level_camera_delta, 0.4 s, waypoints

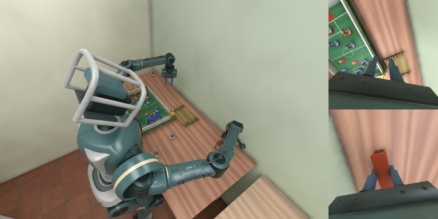R 401 866 510, 0 100 0, -75 0 -67, 35. L 46 709 973, 0 100 0, 100 0 -7, 32. Base. Camera 925, 1 72 70, 100 -1 0

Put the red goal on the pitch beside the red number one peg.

R500486500500500500492 B500500500
